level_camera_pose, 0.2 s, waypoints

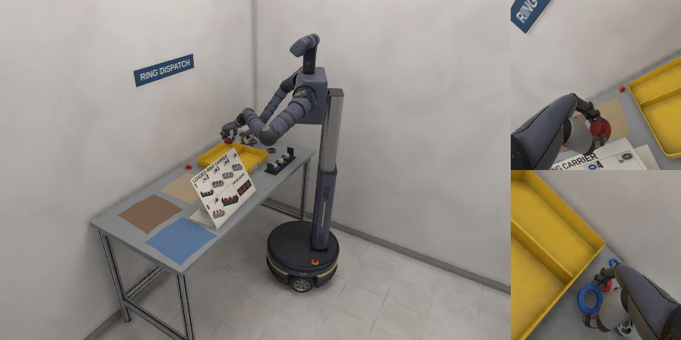R -59 1206 2395, 0 100 0, -92 0 40, 50, tips 14 12 124, 24 78 126, 7 77 125, -10 43 56, -22 42 51. L -157 919 1890, -13 99 5, 93 14 -35, 20, tips 15 -28 125, 24 -61 126, 6 -64 125, -10 -43 56, -22 -42 51. Base. Camera 1246, 0 51 86, 100 0 0
R485801849500600500408500540050t500500500i500500500m500500500r500500500l500500500 L461730723487599505593514465020t500500500i500500500m500500500r500500500l500500500 B500500500

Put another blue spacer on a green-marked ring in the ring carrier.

R491790842500600500408500540036t501513499i499494499m500493499l501499500 L461730722487599505592514465005t500488497i499505498m500506498r500501500
